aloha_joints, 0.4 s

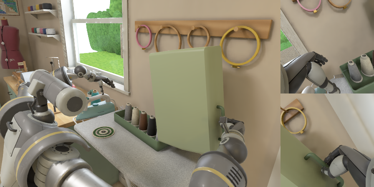R joints 102 83 -59 91 -48 23 -145, 748 -403 1134, 48 86 -19, 88 -47 9, 5, tips 13 28 104, 18 45 106, 4 46 105, -11 47 103, -23 43 92. L joints 134 79 -84 110 -99 52 -138, 702 323 1085, 29 -31 -91, -96 -4 -29, 77, tips 13 5 105, 18 -85 106, 3 -84 105, -11 -85 103, -24 -84 88. Torso joints 129. Camera 81 -680 1478, 63 70 -34, 75 -66 1
[2.342, 1.378, -1.464, 1.914, -1.728, 0.911, -2.407, 0.96, 0.013, 0.005, 0.105, 0.018, -0.085, 0.106, 0.003, -0.084, 0.105, -0.011, -0.085, 0.103, -0.024, -0.084, 0.088, 1.774, 1.442, -1.033, 1.593, -0.832, 0.397, -2.525, 0.06, 0.013, 0.028, 0.104, 0.018, 0.045, 0.106, 0.004, 0.046, 0.105, -0.011, 0.047, 0.103, -0.023, 0.043, 0.092, 0.129]

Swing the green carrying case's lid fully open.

[2.370, 1.175, -1.524, 1.960, -1.895, 0.991, -2.142, 0.96, 0.012, 0.006, 0.105, 0.018, -0.085, 0.105, 0.003, -0.084, 0.105, -0.010, -0.084, 0.102, -0.023, -0.084, 0.088, 1.758, 1.444, -1.026, 1.589, -0.797, 0.392, -2.552, 0.11, 0.012, 0.026, 0.104, 0.018, 0.046, 0.106, 0.004, 0.047, 0.105, -0.011, 0.048, 0.103, -0.024, 0.044, 0.092, 0.129]
